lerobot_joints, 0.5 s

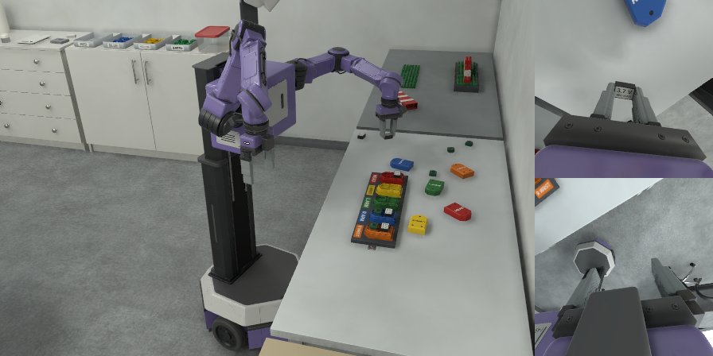R joints 162 -17 -49 111 50 -84 -31, 372 -445 1069, 0 0 -100, 0 -100 0, 94. L joints 77 86 99 117 54 106 -46, 420 388 861, -1 1 -100, -69 -72 0, 33. Torso joints 682. Base. Camera 1151 -1521 1778, -50 72 -48, 83 55 -5
{"right_j1.pos": 162.0, "right_j2.pos": -16.7, "right_j3.pos": -49.0, "right_j4.pos": 111.1, "right_j5.pos": 50.2, "right_j6.pos": -84.2, "right_j7.pos": -31.1, "right_grip.pos": 100, "left_j1.pos": 77.2, "left_j2.pos": 85.9, "left_j3.pos": 98.6, "left_j4.pos": 116.8, "left_j5.pos": 53.9, "left_j6.pos": 105.6, "left_j7.pos": -46.0, "left_grip.pos": 35, "t1.pos": 681.8, "forward.pos": 0.0, "left.pos": 0.0, "turn_left.pos": 0.0}

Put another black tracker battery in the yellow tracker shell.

{"right_j1.pos": 162.0, "right_j2.pos": -16.6, "right_j3.pos": -49.1, "right_j4.pos": 111.1, "right_j5.pos": 50.2, "right_j6.pos": -84.2, "right_j7.pos": -31.2, "right_grip.pos": 100, "left_j1.pos": 76.4, "left_j2.pos": 47.3, "left_j3.pos": 102.5, "left_j4.pos": 99.7, "left_j5.pos": 43.3, "left_j6.pos": 114.9, "left_j7.pos": 5.1, "left_grip.pos": 0, "t1.pos": 681.9, "forward.pos": -0.1, "left.pos": 0.0, "turn_left.pos": 0.0}
